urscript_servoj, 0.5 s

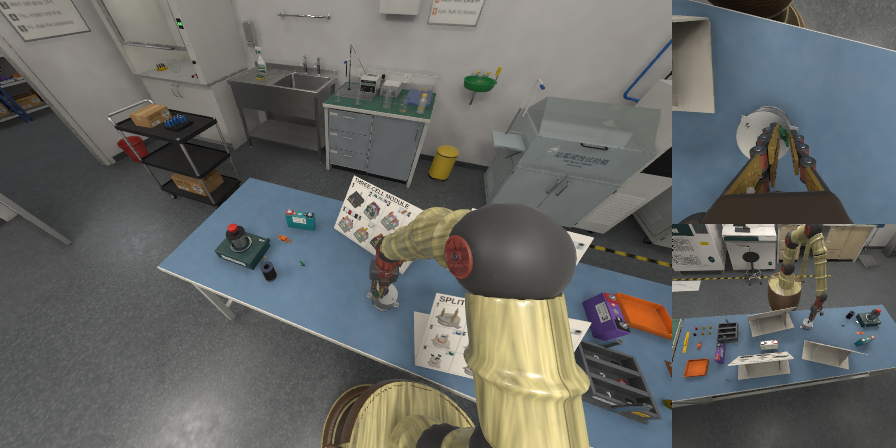R joints -18 5 39 106 -1 30 -169, 460 139 105, 0 -1 -100, -12 99 -1, 15. Torso joints 282. Base. Camera 54 211 922, 65 15 -75, 22 -97 0
servoj([-0.3126, 0.0803, 0.6780, 1.8518, -0.0089, 0.5278, -2.9461])
rq_move(225)
set_torso([0.282])
set_base([0.000, 0.000, 0.0000])

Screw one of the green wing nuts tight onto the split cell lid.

servoj([-0.3122, 0.0800, 0.6786, 1.8509, 0.0005, 0.5254, -2.7001])
rq_move(255)
set_base([0.000, 0.000, 0.0001])
